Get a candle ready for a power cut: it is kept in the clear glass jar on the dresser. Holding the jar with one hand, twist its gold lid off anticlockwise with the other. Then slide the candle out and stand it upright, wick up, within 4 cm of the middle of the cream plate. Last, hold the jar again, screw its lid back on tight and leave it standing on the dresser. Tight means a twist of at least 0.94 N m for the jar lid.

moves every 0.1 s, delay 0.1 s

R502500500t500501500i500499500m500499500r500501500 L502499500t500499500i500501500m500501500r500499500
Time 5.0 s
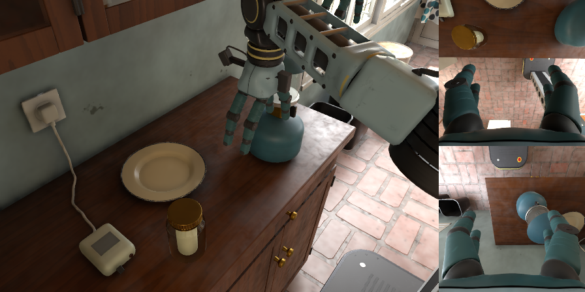C541 R574577450500600500435500424112t519434631i519566631m481566631r481434631e641535485 L521597375500600500565500576112t519566631i519434631m481434631r481566631e560552310

R502503495499503503500t500505500i500495500m500495500r500505500 L500501499500502500500t500488500i500512500m500512500r500488500
R502508488498507507500 L496504497500506500500
R502518474495515515500t500505500i500496500m500496500r500504500 L489510494499514501500t500489500i500511500m500511500r500489500
R502530459491523523500t500504500i500496500m500496500r500504500 L482517490499522501500t500494501i500510502m500510502r500490502
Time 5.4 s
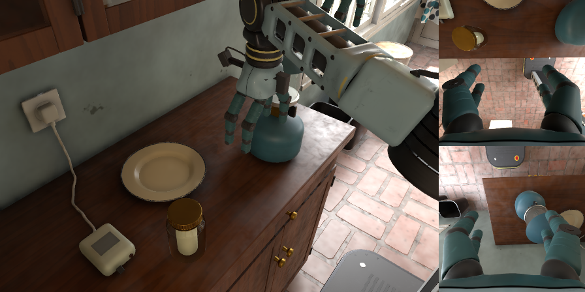C541 R574579448496600499432497426106t519439631i519561631m481561631r481439631e642535486 L520597374500600500567500574095t519555631i519444631m481444631r481556631e560552310

R502540447484529529500t500504500i500496500m500496500r500504500 L476522487499529501500t500477500i500535499m500535499r500465499
R500547440478532531500t500505501i500491502m500491502r500509502e515497510 L472526485499533501500t500492501i500513501m500513501r500487501
R496551439470529528500t500519502i500470502m500470502r500530502e507501507 L467528483499537501500t500480498i500530496m500530496r500470496
R491555442463524524500t500507501i500490502m500490502r500510502 L463531481499540501500t500513499i500482498m500482498r500518498
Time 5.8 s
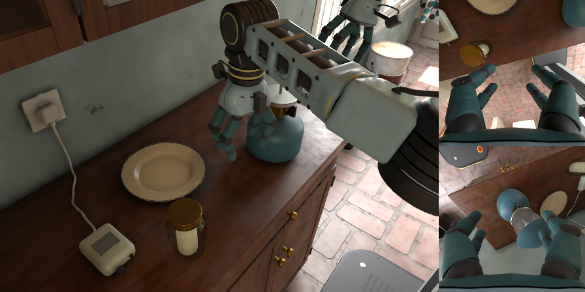C541 R572591432465593491419465453094t519445632i519555632m481555632r481445632e646534490 L512604371500600499586500550058t519540632i519466633m481466633r481534633e558556310

R488555449456521518500t500515500i500477499m500477499r500523499 L460531481499540501500t500513499
R487553455450522512500t500489498i500515497m500515497r500485497e480547518 L460530481499539501500
R489547462443525504500i500516497m500516497r500484497 L463526483500535500500
R491540468438528497500 L466523484500532500500
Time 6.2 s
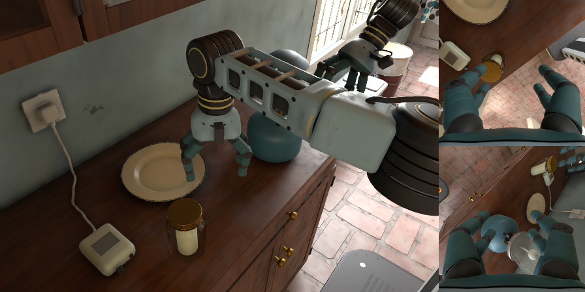C541 R566608416442574466422438497074t519452632i519542633m481542633r481458633e643539491 L500614364500600499600500510084t519551631i519450631m481450631r481550631e556558312

R491535474434530490500 L469520486501528500500
R490532479433529486500 L471518486501526501500
R491528484440524485500 L476515488501522501500
R493523488452517487500 L481511490501517501500
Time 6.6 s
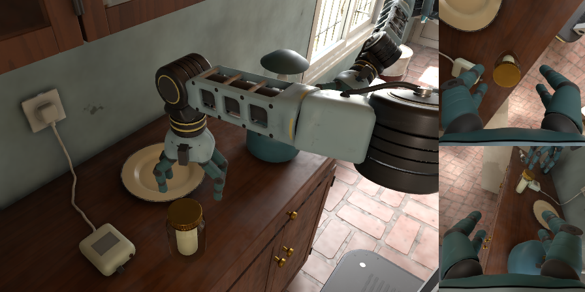C541 R562618406434548442425467558096t519443631i519556631m481556631r481444631e641576501 L489621360501600500598499479088t519552631i519448631m481448631r481552631e553556316

R496516493468511492500 L488507493500511501500
R498509497482506496500 L495503497500506501500
L499501499
hold
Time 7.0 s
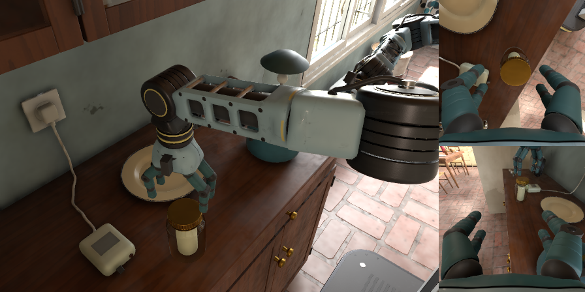C541 R560622404430533436432497573096t519443631i519556631m481556631r481444631e647602498 L485624358500600500594500467088t519552631i519448631m481448631r481552631e551556319

hold
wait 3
R502499500
R503499500 L503498500
L504498500
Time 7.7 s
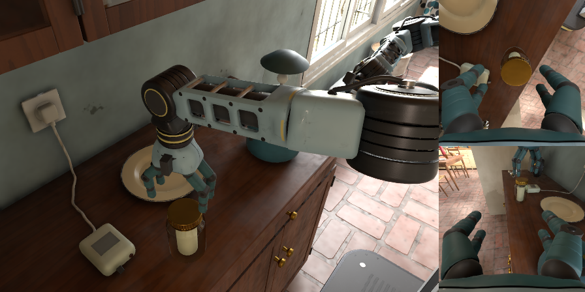C541 R560623404430532436432498573096t519443631i519556631m481556631r481444631e648604498 L485624358500600500594500466088t519552631i519448631m481448631r481552631e551556319

hold
L503498499
R502499500
hold
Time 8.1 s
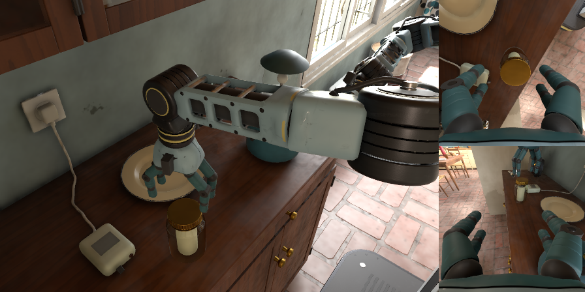C541 R561623404430532436432498573096t519443631i519556631m481556631r481444631e648604498 L485623358500600500594500466088t519552631i519448631m481448631r481552631e551556319

hold
L503503496500501500500t500496500i500505500m500506500r500495500
L504508493
L505517492500502499500t500496500i500505500r500495500
L505523493t500496500i500507501m500507501r500493501
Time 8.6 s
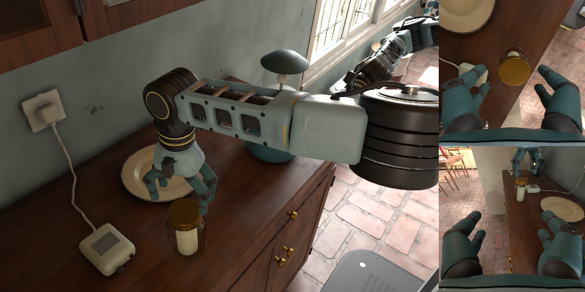C541 R561623404430532436432498573096t519443631i519556631m481556631r481444631e648604498 L486625357500600500594500466081t519549631i519452631m481452631r481548631e551557318

L504524495t500486499i500522499m500521499r500478499
L503520498t500496500i500507500m500507500r500493500
L502512499t500502500i500496500m500495500r500504500
L502506500i500489500m500488500r500511500
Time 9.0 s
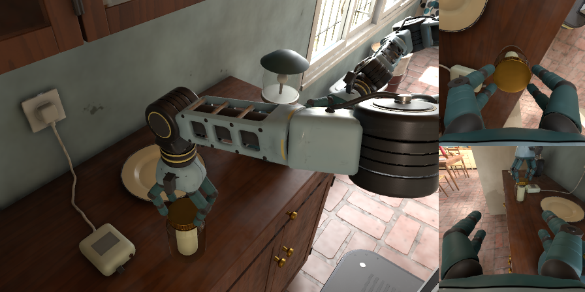C541 R561623404430532436432498573096t519443631i519556631m481556631r481444631e648604498 L486632355501600500594499465060t519540631i519464631m481464631r481536631e551559317

Li500491500r500509500
Li500496500m500496500r500504500
Lm500499500
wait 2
Lt500495500i500504500m500504500r500496500
hold
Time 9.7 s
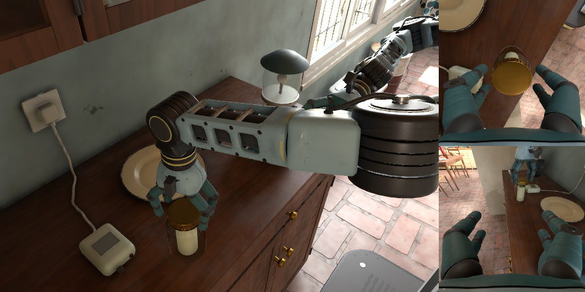C541 R561623404430532436432498573096t519443631i519556631m481556631r481444631e648604498 L486633355501600500594499465075t519546631i519454631m481454631r481546631e551560318

Lm500504500
Lt500495500i500504500m500504500r500496500
Lt500495500i500504500m500504500r500496500
Lt500495500i500504500m500504500r500496500
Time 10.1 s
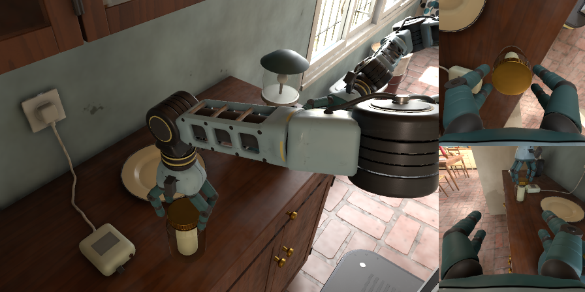C541 R561623404430532436432498573096t519443631i519556631m481556631r481444631e648604498 L486633355501600500594499465066t519540631i519458631m481458631r481542631e551560318

Lt500495500i500504500m500505500r500496500
Lt500495500i500504500m500505500r500496500
Lt500501500i500505500m500505500r500495500
Lt500501500i500505500m500500499r500495500
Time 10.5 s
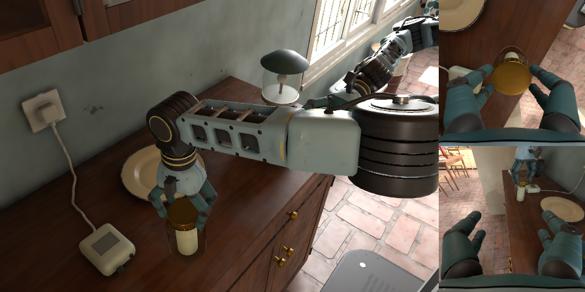C541 R561623404430532436432498573096t519443631i519556631m481556631r481444631e648604498 L486633355501600500593499465057t519535631i519462631m481462631r481538631e551560318

Li500505500r500495500
Lt500491498i500512498m500512498r500488498
Lt500473493i500538487m500540488r500462487
Lt500459482i500556467m500557468r500443467
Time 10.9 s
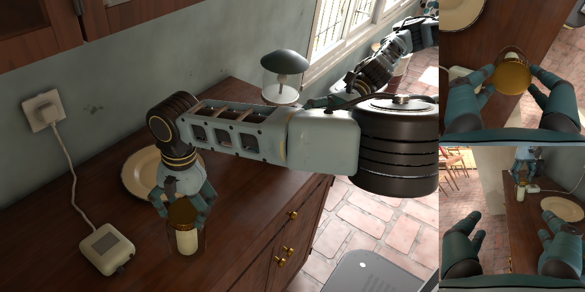C541 R561623404430532436432498573096t519443631i519556631m481556631r481444631e648604498 L486633355501600500594499465052t519534631i519466631m481465631r481535631e551560318

L502495500t500456478i500560459m500560460r500440459
L502489500t499457479
L505481502t499459480i500559458
L510472505501501498500m500560459
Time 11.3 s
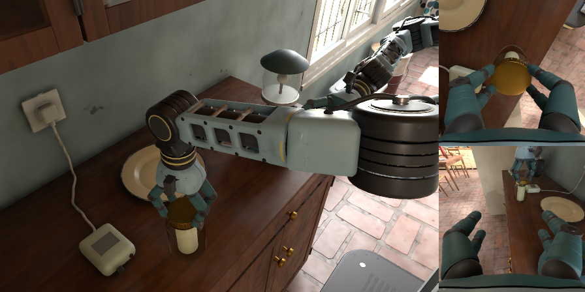C541 R561623404430532436432498573096t519443631i519556631m481556631r481444631e648604498 L486632355501600500594499465048t519531630i519467631m481466631r481532631e551560317

L522471513502503495500m500560460r500442460
L536475522504505491500
L549483531505507488500
L558489537507508485500
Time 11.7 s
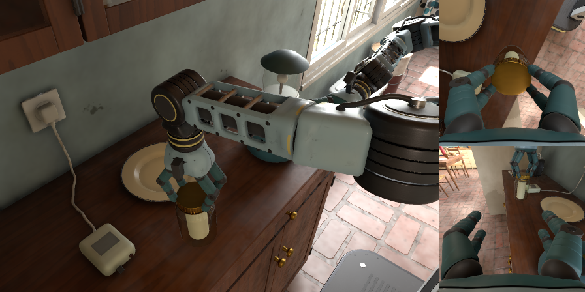C541 R561623404430532436432498573096t519443631i519556631m481556631r481444631e649604498 L493625359506600503592495462048t520531630i519467631m481466631r481532631e552559316

L564493539507508485500
L567493538508508487500e506523487
L571493534508508492500
L574490530508507497500
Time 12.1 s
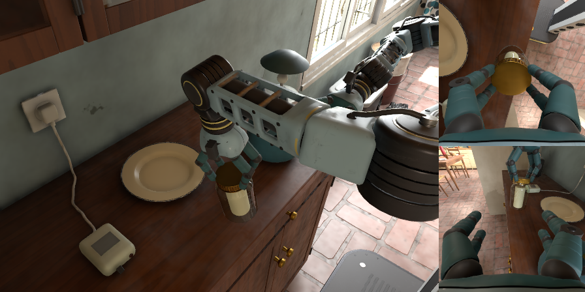C541 R561623404430532436432498573096t519443631i519556631m481556631r481444631e648604498 L512623372521597508587486453048t520531630i519467631m481466631r481532631e554562313

R501500498 L574489526508506502500
R499502496e496501497 L570488523507505505500
R495506492500502501500e493509490 L558490518506504505500
R489511485499503502500 L542492512504503504500e509521498
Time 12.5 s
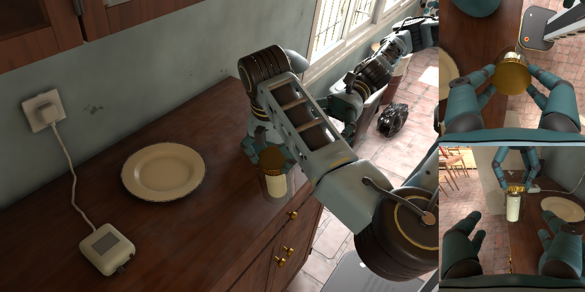C541 R560623403430532436432498573096t519443631i519556631m481556631r481444631e648604498 L534620380519597515584492446048t520531630i519467631m481466631r481532631e558586308

R483516477499505503500 L526495506e505506498
R478520471498506504500 L514497502
R476523467498507504500
R476524466498507505500
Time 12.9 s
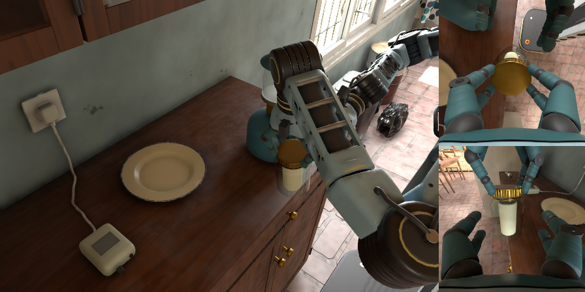C541 R554628396426529439436497576096t519443631i519556631m481556631r481444631e645611490 L542618382516597517583496444048t520531630i519467631m481466631r481532631e561592307

R479521471498506504500
R484516477499505504500
R490510485
hold
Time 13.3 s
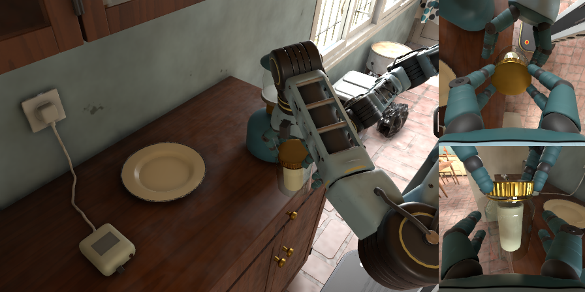C541 R548634388422525443440496580096t519443631i519556631m481556631r481444631e643622476 L542618382517597517583495444048t520531630i519467631m481466631r481532631e561592307

hold
R501500499 Lt499459481i501559458m501560459r501442459
hold
hold
Rt500505500i500495500m500495500r500505500
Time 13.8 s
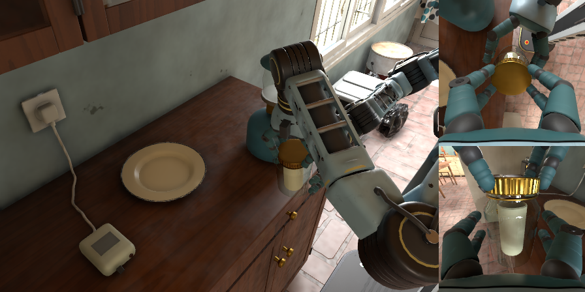C541 R546635386421524444441495581096t519443631i519556631m481556631r481444631e643624472 L542618382517597517583495444048t520531630i519467631m481466631r481532631e561591307

hold
Rt500505500i500495500m500495500r500505500
Rt500505500i500495500m500495500r500505500
Rt500505500i500495500m500495500r500505500
Rt500505500i500495500m500495500r500505500
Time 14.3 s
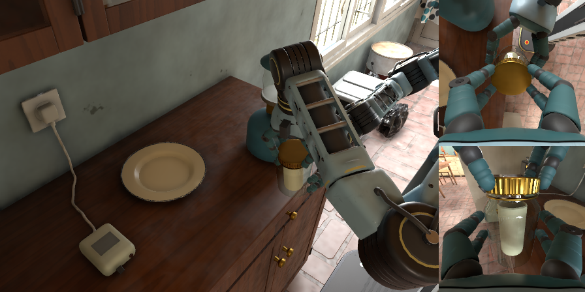C541 R546635386421524444441495581085t519449631i519551631m481551631r481449631e643624472 L542618382517597517583495444048t520531630i519467631m481466631r481532631e561592307

Rt500505500i500495500m500495500r500505500
Rt500505500i500495500m500495500r500505500
Rt500501500i500499500m500495500r500505500 Li501559458m501560459r501442460
Rt500509500i500486500m500486500r500514500 Li501559458m501560459r501442460
Rt500528496i500457492m500458492r500542492 Li501559458m501560459r501442460
Rt500545487i500436473m500437473r500562473 Li501559458m501560459r501442460
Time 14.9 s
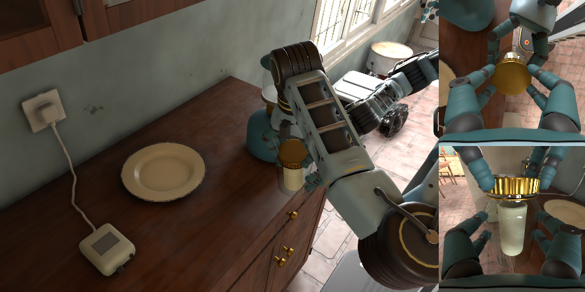C541 R546635386421524444441495581075t519455631i519546631m481546631r481455631e643624472 L542618382517597517583495444048t520531630i519467631m481466631r481532631e561592307

Rt500548483i500432465m500433465r500566465 L502498500500497499500i501559458m501560459r501442460
L502498500497480496500t498460482i501559458m501559459r501442460
Rt500546484i500432464m500433464r500564466 L502498500493459493500i501559458m501559459r501442460
R501500500 L502499500490442490500i501559458m501560458r501442459
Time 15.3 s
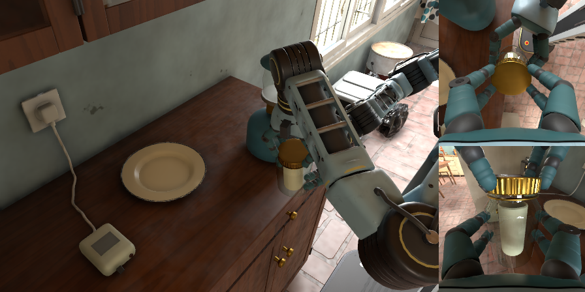C541 R546635386421524444442495581070t519458630i519545631m481544631r481458631e644625471 L542618383517597517586494449048t520531630i519467631m481466631r481532631e561592307

Rm500432464 L501499500488433488500i501559459m501560459r502442460
L501498500488428487500i502558459m501560459r502442459
L501498500488427487500i502558459m502560459r502442459
L502498499488428488500i502559458m502560459r502442459
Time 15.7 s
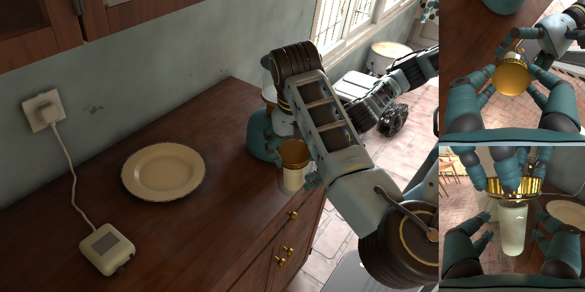C541 R546636386422524442439495579070t519459630i519545631m481545631r481459631e642623473 L542619383517597517598481510047t520531630i519467631m481466631r481532631e561591307

R502499500 L502498499488429488500i502559458m502560459r502442459
R502499500 L502498500488430488500i502558458m502560459r502442459e501495497
L502498500488430488500i502558458m502559459r502442459
L502498500488430488500i502558458m502559459r502442459
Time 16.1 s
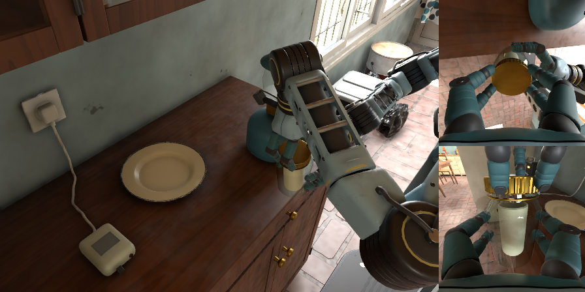C541 R546636385421524443441494580070t519459630i519545631m481545631r481459631e643624472 L542618382517597518559476577047t520531630i519467631m481466631r481532631e561590307

R503499500 L502498500488430488500i502558458m502559459r502442459
L502498500488430488500i502558458m502560458r502442459
R503499501 L502498500488430488500i502558459m502559459r502442459
L502498500488430488500i502558458m502559459r502442459
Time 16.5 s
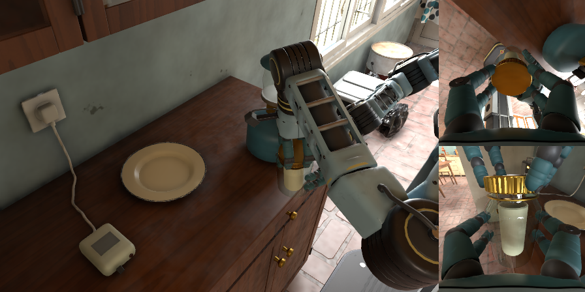C541 R546636386421524444441495581070t519459630i519545631m481545631r481459631e644625472 L542618382517597518486485598047t520531630i519468631m481466631r481532631e561589306

L502498500488431488500i502558458m502559459r502442459
L502498500488431488500i502558459m502559459r502442459
R502498501 L501498500487431488500i502558459m502559459r502442459
L501498500487431488500i502558459m502559459r502442459e499492498
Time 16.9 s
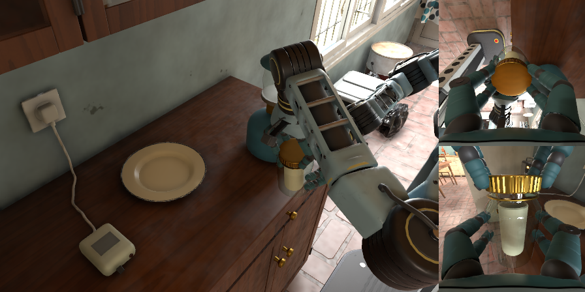C541 R547636386421524444441495581070t519459630i519545631m481545631r481459631e644625472 L542618382517597518422502562047t520531630i519468631m481466631r481532631e561589306

L501498500487430488500i502558459m502559459r502442459
R501499501 L501498500488430489500i502558459m502559459r502442459
L501498499488430489500i502558459m502559459r502442459
Rt500545485i500432465 L501498499488431488500i502558459m502559459r502442459
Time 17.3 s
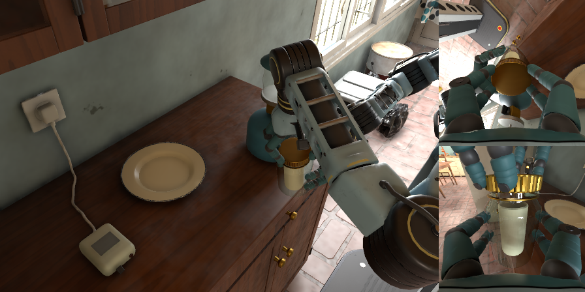C541 R546635386421524444441495581070t519459630i519545631m481545631r481459631e644625472 L542618383517597517402519490047t520531630i519467631m481466631r481532631e561587306

R502499501 L501498499487431488500i502558459m502559459r502442459
L501498500487431488500i502558459m502559459r502442459
L501498500488434488500i502558459m502559459r502442459
R502499501 L501496499491451492500i502558459m502559459r503442459
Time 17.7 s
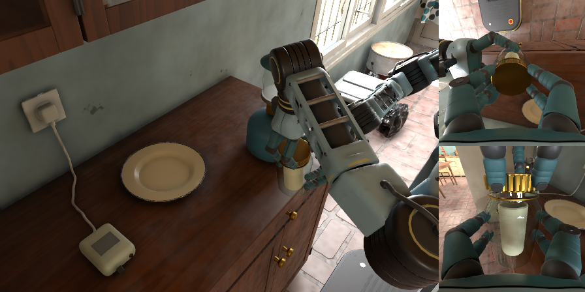C541 R546635386421524444441496581070t519459630i519545631m481545631r481459631e644624472 L542618382517597517439524424047t520531630i519467631m481466631r481532631e561587306

L501494498t498460483i503558459m503559459r503442459
Li503558459m503559459r503442459
Li503558458m503559458r503442458
Li503558458m503559458r503442458
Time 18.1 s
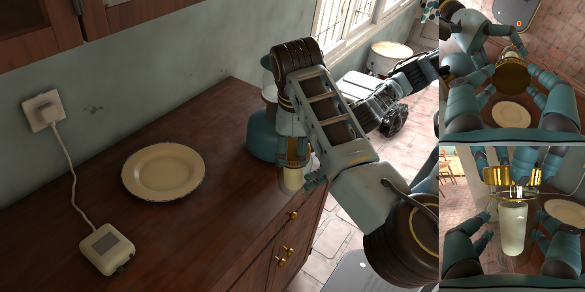C541 R546636386421524444441495581070t519459630i519545631m481545631r481459631e644624472 L542617382516597517477520405047t520531630i519467631m481466631r481532631e561586306

Li503558458m503559458r503442458
L501499500500500500500i503558458m503559458r503442458
Li503558458m503559458r503442458
L501496500i503558458m503559458r503442459
L501492499i503558458m503559458r503442459
L498488496i503558458m503559458r503442459
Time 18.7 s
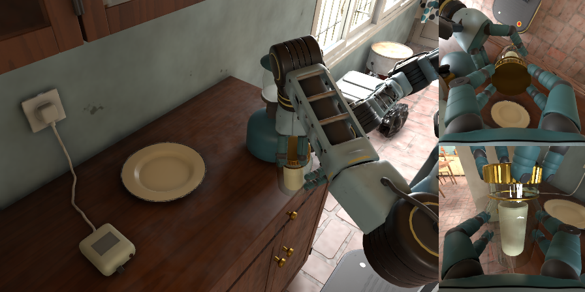C541 R546636386421524444441495581070t519459630i519545631m481545631r481459631e644624472 L542616382517597517478520405047t520531630i519467631m481466631r481532631e561586306

L492487493501501501500i503558458m503559458r503442458
L482494488502504502500i503558458m503559458r503442458
L471508483503506504500i503558458m503559458r503442458e506510498
L461523478503509505500i503558458m503559458r503442458e509513496
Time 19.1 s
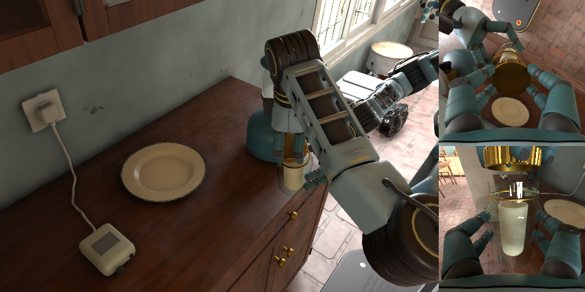C541 R546636386421524444441495581070t519459630i519545631m481545631r481459631e644624472 L538613380516597518476522405047t520531630i519467631m481466631r481532631e561586306

L455534475503510507500i503558458m503559458r503442458
L451540473502510508500i503558458m503559458r503442458
L449543473501510508500i503558458m503559458r503442458
L447543473497509508500i503558458m503559458r503442458
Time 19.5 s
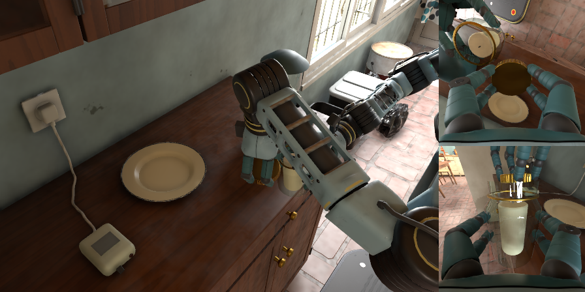C541 R546636386421524444441495581070t519459630i519545631m481545631r481459631e644624472 L524623372512597520465524409047t520531630i519468631m481466631r481532631e564591305

L445542473494507508500i503558458m503559458r503442458
L444541474491506508500i504558458m503559458r504442458
L444541473489504507500i504558458m503559458r504442458
L445539472488503507500i504558458m504559458r504442458e466422531
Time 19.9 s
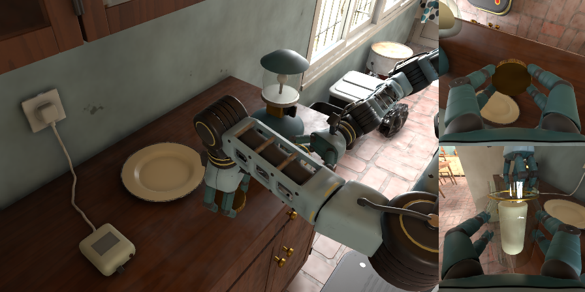C541 R546636386421524444441495581070t519459630i519545631m481545631r481459631e644624472 L506637364508599514456517412047t520531630i519468631m481466631r481532631e561586306

L446537472488502508500i504558459m504559458r504442459e464430544
L454535478490502508500i504558459m504559458r504442459e468459546
L466534487493503506500i504558458m504559458r504442458
L480533493i504558458m504559458r504442458
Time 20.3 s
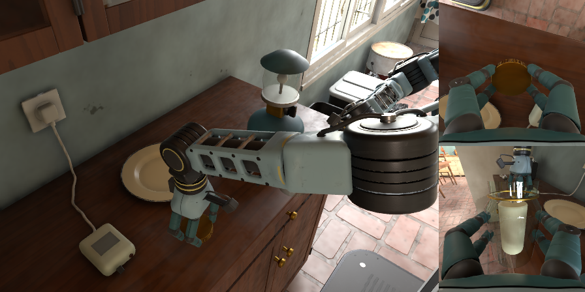C541 R546636386421524444441495581070t519459630i519545631m481545631r481459631e644625472 L490649356503600502453503412047t520531630i519468631m481466631r481532631e550565317

L491531497i504558458m504559458r504442458
L498526498i504558459m504559458r504442459
L501520499i504558459m504559458r504442459
L502513500i504558458m504559458r504442458
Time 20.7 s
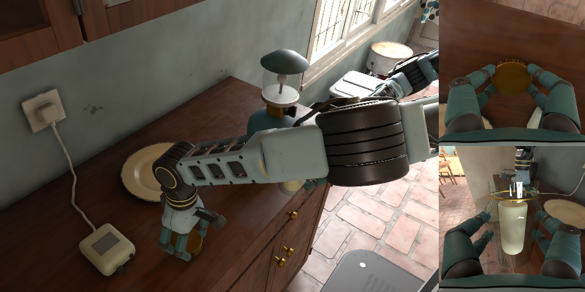C541 R546636386421524444441495581070t519459630i519545631m481545631r481459631e644625472 L486659354501600500452501413047t520531630i519468631m481466631r481532631e545565325

Li504558458m504559458r504442458
Li504558458m504559457r504442458
Li504558459m504559458r504442459
Li504558458m504559458r504442458
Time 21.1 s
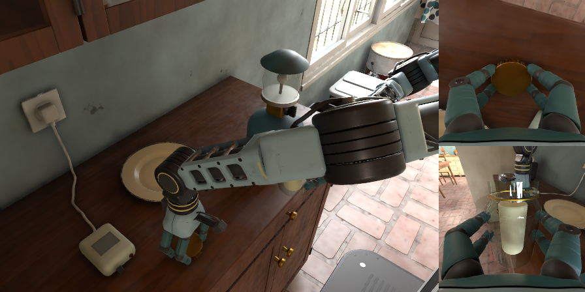C541 R547636386421524444441495581070t519459630i519545631m481545631r481459631e644625472 L486662355500600500452500413047t521531630i519468631m481466630r481532631e545565326

Li504558458m504559458r504442458
L502501500t498468489i504550473m504551473r504450473
Lt499489498i502519496m502520496r502481496
L502500500t500501500i500499500m500499500r500501500
L502499500t500503500i500497500m500497500r500503500
L502498500t500504500i500495500m500495500r500504500
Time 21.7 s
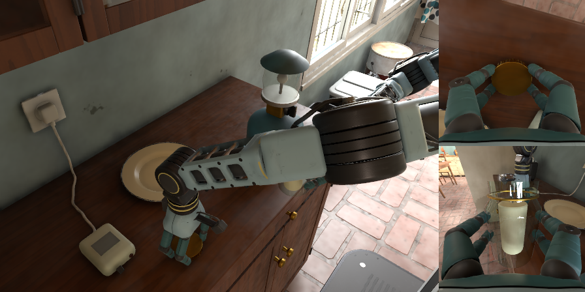C541 R546636386421524444441495581070t519459630i519545631m481545631r481459631e644625472 L486662355500600500452500413050t521532630i519466631m481465631r481534631e545565326

L502493500t499517501i500484500m500484500r500516500
L502486500t499521500i500481499m500481500r500519499
R501497501502500502500 L504473500502502500500t498513500i500487499m500489500r500513499
R500494502505501505500 L508462501505506499500i500495500m500497500r500505500
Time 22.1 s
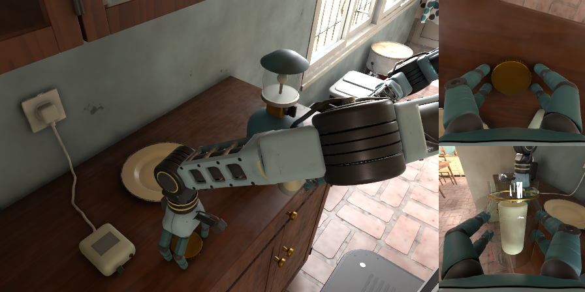C541 R546636386421524444441495581070t519459630i519545631m481545631r481459631e644625472 L486660355500600500452500413077t520547631i519454631m481452631r481546631e545565325

R496488505514502513500e496498499 L516455504514516496500
R492481508523503521500e495498498 L525453507523527494500t500499500i500501500r500499500
R488475511533505528500e493496497 L533455511533537495500t500499501i500501500r500499500
R485470513539507532500e491495495 L539457514540542497500
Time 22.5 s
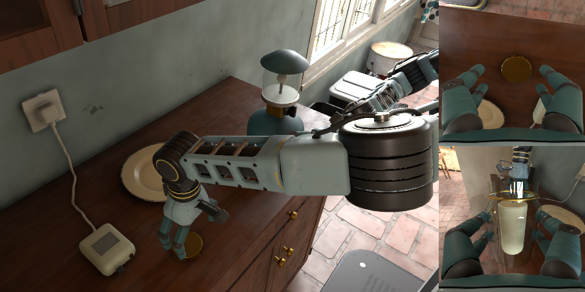C541 R545633387418522448444480580070t519459630i519545631m481545631r481459631e643624472 L489648356504599511441511420087t519551630i519448631m481449631r481551631e551566315

R482467514541509534500i500432464m500433464e490494493 L544457516546544501500
R480465516540511534500e488494491 L546457516549543506500
R477464517538514533500e487495487 L548455515552540511500
R475464519536516532500e486495485 L549454513553535515500
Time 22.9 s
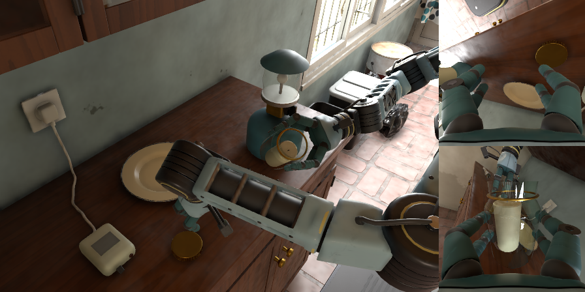C541 R539623392408510462466432564070t519459630i519545631m481545631r481459631e640623470 L501634361518585549414538466085t519551631i519449631m481449631r481551631e563589305

R474464518534517531500e484493483 L549454513553530518500
R474466517532517529500 L547456514551525520500
R479472514526515523500 L541463519543518518500
R485479511519511517500 L534472524533512514500
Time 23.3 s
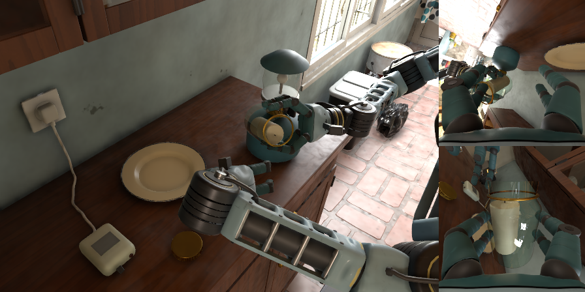C541 R530612398403489479503406535070t519459630i519545631m481545631r481459631e636621466 L516620366528553580405525517085t519551631i519449631m481449631r481551631e574607305

R493487507511507510500 L526482530520507508500
L520489533
L514494529
L510496522502500500500
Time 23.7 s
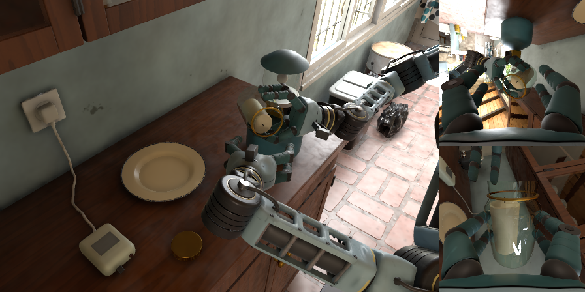C541 R526607401404478486520404518070t519459630i519545631m481545631r481459631e633619463 L525612375532532589405506532085t519551631i519449631m481449631r481551631e579616309

R501499500
L504499506
L503499502
hold
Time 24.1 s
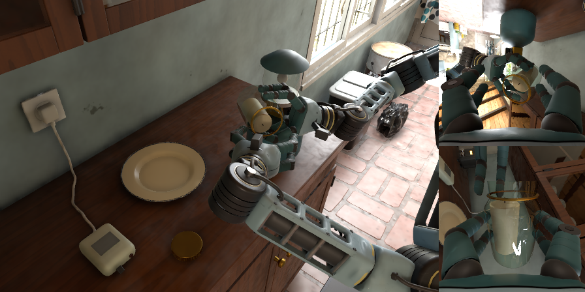C541 R526607401404478486520404518070t519459630i519545631m481545631r481459631e633619463 L527611381532531590405506532085t519551631i519449631m481449631r481551631e579617310

hold
hold
Lt500484500i500517500
Lt500467500i500524501
Lt500468499i500526499
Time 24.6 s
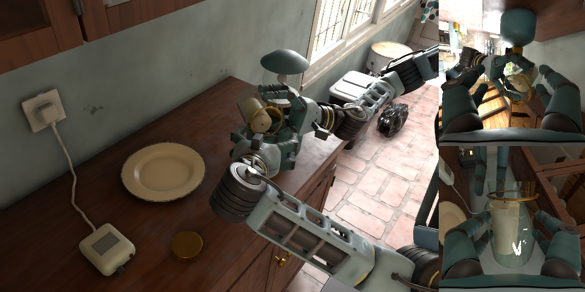C541 R526607401404478486520404518070t519459630i519545631m481545631r481459631e633619463 L527611381532531590405506532080t519548632i519452631m481449631r481551631e580617310

Lt500479499i500525496
Li500525494
Li500524492
Li500521492
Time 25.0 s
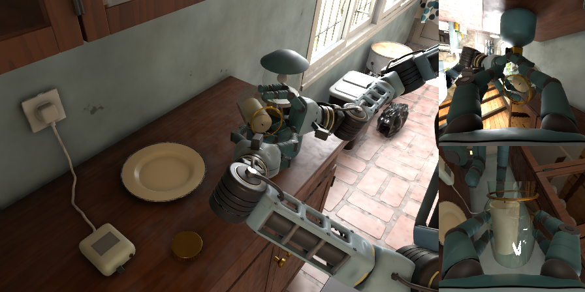C541 R526607401404478486520404518070t519459630i519545631m481545631r481459631e633619463 L527611381532531590405506532018t519516631i519482629m481449631r481551631e580617310

Li500518492
hold
hold
R504489498521505503500
